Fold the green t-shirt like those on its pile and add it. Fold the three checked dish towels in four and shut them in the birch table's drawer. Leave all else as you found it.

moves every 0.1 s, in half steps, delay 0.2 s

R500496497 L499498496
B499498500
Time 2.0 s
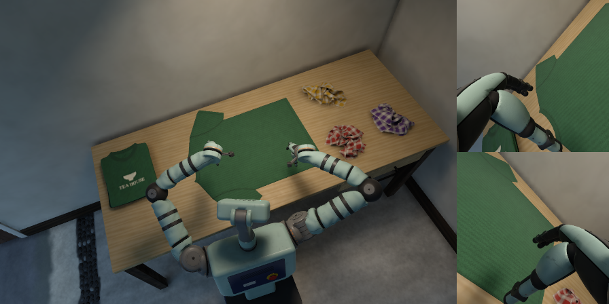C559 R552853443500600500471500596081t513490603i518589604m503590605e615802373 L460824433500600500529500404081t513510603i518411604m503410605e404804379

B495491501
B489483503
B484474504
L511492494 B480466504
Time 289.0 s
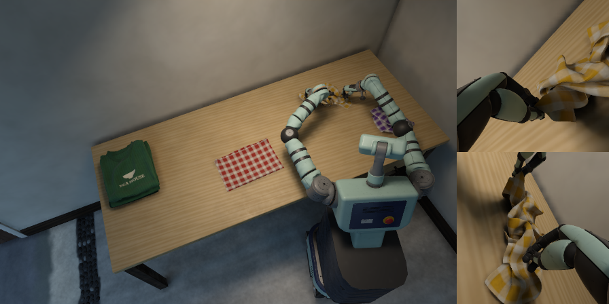C559 R642882554498600501421498561000t512552599i518543602m504536601e696863480 L588880551499600502538502408000t512466605i519459605m504462606e551850470

Ri501504502m499506503
hold
Rt498487505i501504502
R501496493i501504502
Ri502504502
R501506496t497488504 L500506497e504520507
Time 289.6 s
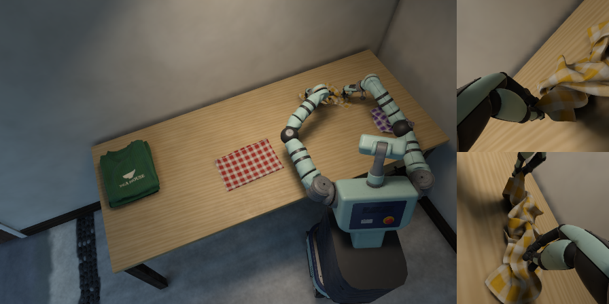C559 R642882553498600501420498561000t512552599i520545603m503537601e696863480 L588880551499600502538502408000t512466605i519459605m504462606e551850470

R500526500499500499500t497488504e490536510 L500526500499502499500e504554516
R501542501e489564517 L501540501e502580524
R500536500e494568520 L501534501e502578524
R501510496e499548516 L500512497e502556518
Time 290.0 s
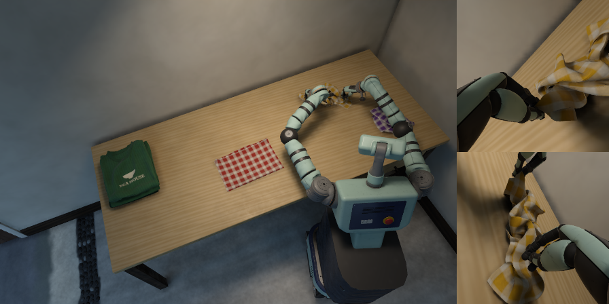C559 R642887553499600501420499561000t512550599i521545604m503538602e696871482 L588884551500600501537501407000t512466605i519459605m504462606e550860473

R501486490e496518507 L501486490503498500500e506526508
R503482489501500501500e493500499
Rt496489503 L501490493501500501500
R501502496 L500502497
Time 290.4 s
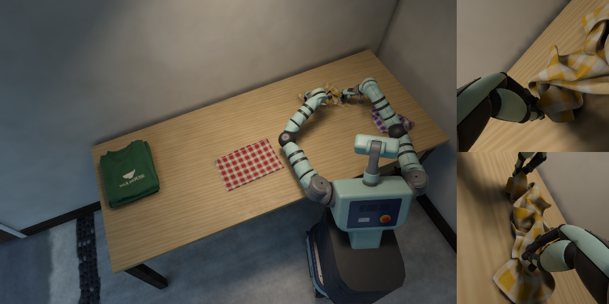C559 R642889554498600501421498561000t512550599i521545604m503538602e697877484 L588887551500600502538502408000t512466605i519459605m504462606e550866475

Ri502504502
hold
hold
Ri500501500
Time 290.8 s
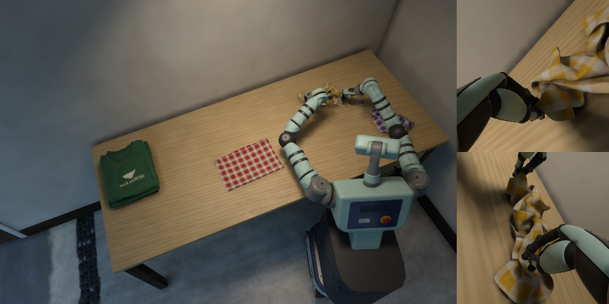C559 R642890553498600501421498561000t512548599i522547605m503537602e696878484 L588887551500600502538502407000t512466605i519459605m504462606e550867474

R503496497501498499500t496491504
R507498496501490501500t496485504i500503500m499510503
R511500494501482501500t495476504i501509501m498517503
R513502496500478500500t496476503i499512501m499520503
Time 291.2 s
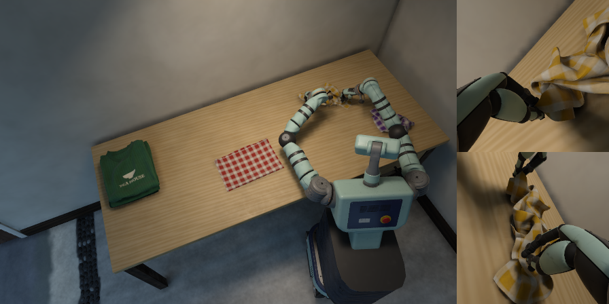C559 R642889553498600501419498559000t513545600i522549605m503538602e697878484 L588887551500600502538502407000t512466605i519459605m504462606e550866474

R511504494500478500500t498481501i498509500m501514501
R508504494501478501500t501490500m501508500
R508506494501480501500
R508510494500484500500t502498501i498500500
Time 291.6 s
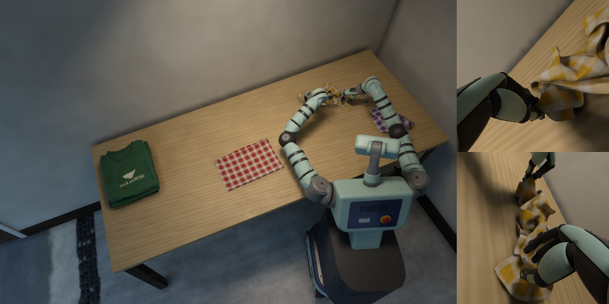C559 R644890553497600501411497545026t509520604i521560606m503558605e696877484 L588887551500600502538502407000t512466605i519459605m504462606e550866474

R506514494500486500500t502500501
R504516493500486500500
R504516493500490500500
R503508494500494500500i499500500
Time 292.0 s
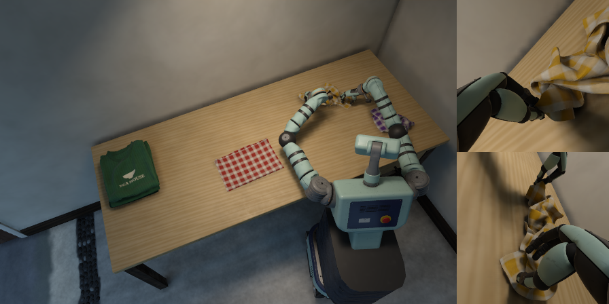C559 R646894553497600501406497533030t511517604i519561606m503560605e696878484 L588887551500600502538502407000t512466605i519459605m504462606e550866474

R501500496
Rt501500500
Rt501501500
R501498493503502500500
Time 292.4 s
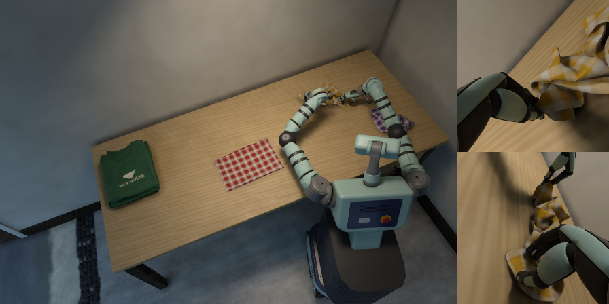C559 R646896553497600501405497530030t511518605i518561606m503560605e695878484 L588887551500600502538502407000t512466605i519459605m504462606e550866474

R501498490508502497500
R503502486513500496500
R501504487511500497500
R501504490508500497500
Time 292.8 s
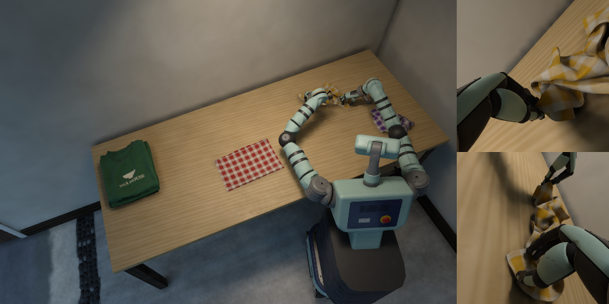C559 R646896552498600505405497531030t512518605i518561606m503560605e698882484 L588887551500600502538502407000t512466605i519459605m504462606e550866474

R501506493
R503514497501500501500
R506500497500500500500
hold
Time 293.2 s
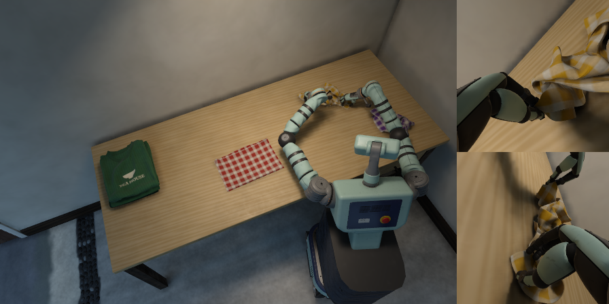C559 R645896551500599511405497530029t512519605i518561606m503560605e700884483 L588887551500600502538502408000t512466605i519459605m504462606e550866474

R507500499
hold
hold
R504498499
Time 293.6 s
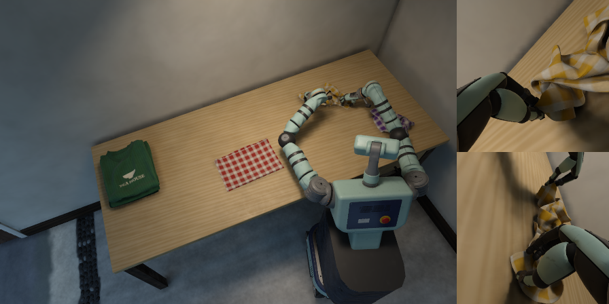C559 R645896551501599512405497530029t512519605i518561606m503560605e700884483 L588887551500600502538502407000t512466605i519459605m504462606e550867475

R504492499
R504484499
R503478497
R500480494
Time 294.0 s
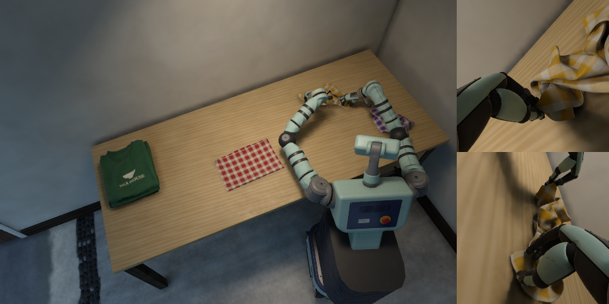C559 R646895551500599511405497531029t512519605i518561606m503560605e700883483 L589887551500600502538502407000t512466605i519459605m504462606e550867475

hold
hold
hold
R501498496
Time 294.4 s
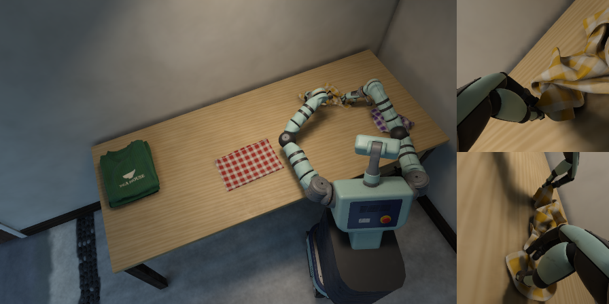C559 R646893551500599511405497531029t512519605i518561606m503560605e700882484 L588887551500600502538502407000t512466605i519459605m504462606e550866474

R501500496 L500500497
R501502499e490490493 L500502497e508498497
Re487476487 Le510490493
Re486468480 Le514482489
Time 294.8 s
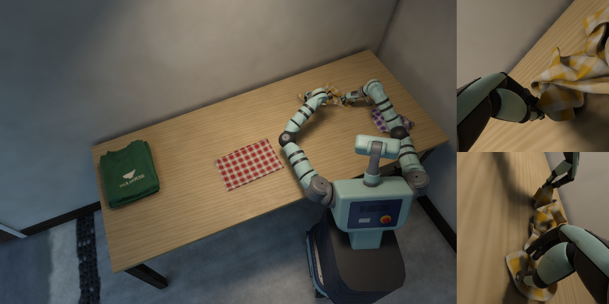C559 R646893551500599511405497530029t512519605i518561606m503560605e699881483 L588887551500600502538502407000t512466605i519459605m504462606e550866474

R501500493e484468479 L501500496e514482489
Re484466482 L503500497e514480489
R500500497e486470486 L500500497e513486493
R501498499e489478492 L500498497e510492496
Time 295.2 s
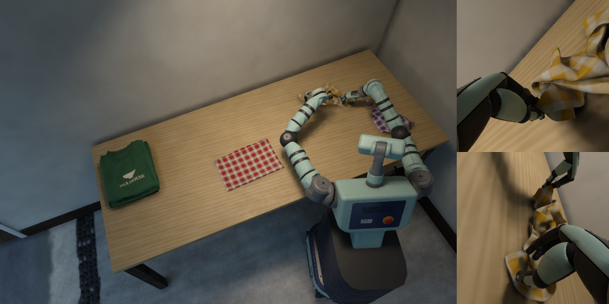C559 R646892551500599511405497530029t512519605i518561606m503560605e698874479 L588886551500600502538502407000t512466605i519459605m504462606e551860471

Re491490497 L501498499
R501498496
hold
hold
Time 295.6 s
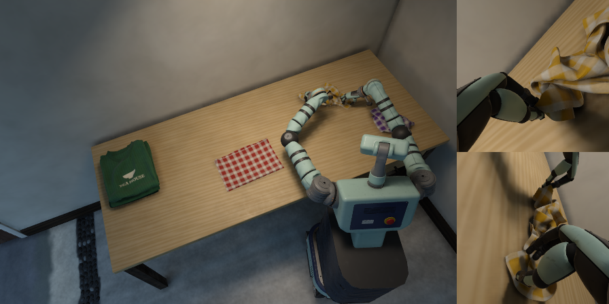C559 R646893551500599511405497530029t512519605i518561606m503560605e697872478 L588887551500600502538502407000t512466605i519459605m504462606e552859470

hold
R501500496
R501508496
R500510497
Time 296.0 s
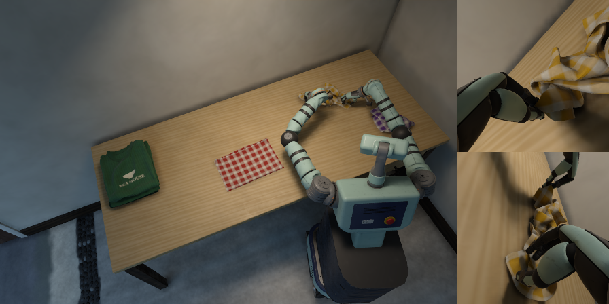C559 R646893551500599511405497530029t512519605i518561606m503560605e697872478 L588887551500600502538502407000t512466605i519459605m504462606e552859470

R500508497
hold
hold
hold
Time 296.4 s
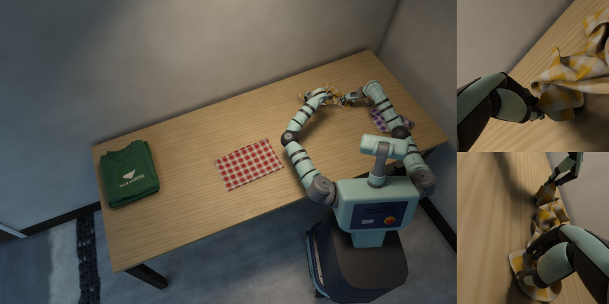C559 R646895551500599511405497530029t512519605i518561606m503560605e697874478 L588887551500600502538502407000t512466605i519459605m504462606e552859470

R501502496
R501508496
R501510496
R501510496m501500501
hold
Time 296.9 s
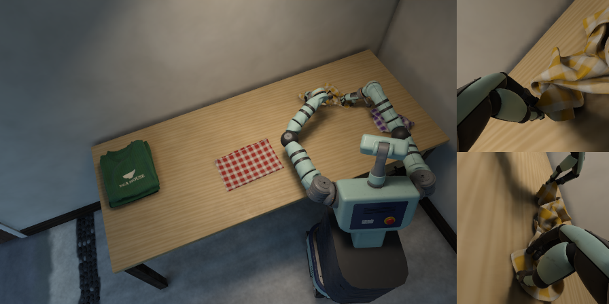C559 R646897551500599511405497530029t512519605i518561606m503560605e697875477 L588887551500600502538502407000t512466605i519459605m504462606e552859470

R501506496t501500500
Ri500499500
Rt502500500
Rt502503500i500496499m500496499
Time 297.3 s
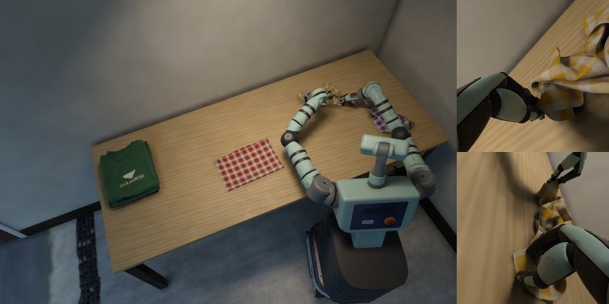C559 R646897551500599511405497531029t511519604i518561606m504561606e697875477 L588887551500600502538502407000t512466605i519459605m504462606e552859470

Rt502505500i500494500m500494500
hold
Ri500495500m500495500
Rt501505500i500494500m500494500
